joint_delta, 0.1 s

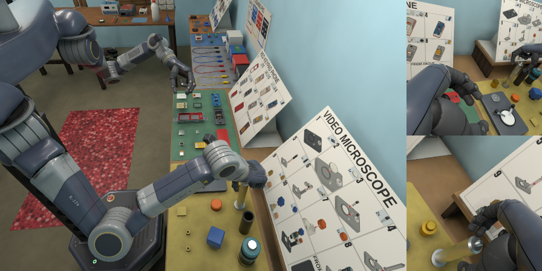R joints 33 52 -46 78 43 -77 -7, 619 -194 140, 0 0 -100, 91 42 0, 46, tips 15 16 125, 23 77 126, 6 77 125, -10 40 66, -21 39 59. L joints -95 -46 110 113 93 -71 26, 425 172 248, -10 -81 -58, -99 12 0, 30, tips 15 -24 124, 24 -69 126, 6 -69 125, -10 -40 66, -22 -39 60. Torso joints 588. Base. Camera 461 -567 739, 5 70 -71, 100 -6 1

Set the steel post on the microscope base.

R500500500501500500500494t500506500i500494500m500495500l500500500 L500500500500500500500501t500500500i500500500m500500500r500500500l500500500 B500500500
